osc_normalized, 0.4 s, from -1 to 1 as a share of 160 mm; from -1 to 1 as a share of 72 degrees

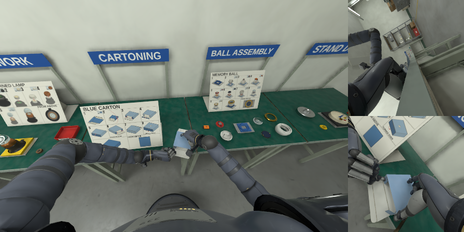R 464 -124 39, 11 6 -99, 87 47 13, 70, tips 15 -13 123, 15 102 125, 6 43 74, -10 40 66, -21 39 59. L 440 -39 23, 68 -71 -19, 71 70 -7, 0, tips 21 -44 80, 18 -47 124, 6 -43 75, -10 -40 66, -22 -39 60. Base. Head -6 50. Camera 126 -8 712, 64 -7 -77, -10 -99 0

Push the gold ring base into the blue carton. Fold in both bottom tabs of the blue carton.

[-0.015, -0.033, 0.018, -0.020, 0.036, 0.009, -0.11, -0.001, 0.006, 0.002, 0.000, 0.000, 0.000, 0.000, 0.000, 0.000, 0.000, 0.000, 0.000, 0.000, 0.000, 0.000, 0.003, -0.005, 0.000, 0.000, 0.000, 0.000, 1.00, 0.000, 0.000, 0.000, -0.006, -0.001, -0.001, 0.000, 0.000, 0.000, 0.000, 0.000, 0.000, 0.000, 0.000, 0.000, 0.000, 0.000, 0.000, 0.000, 0.000]
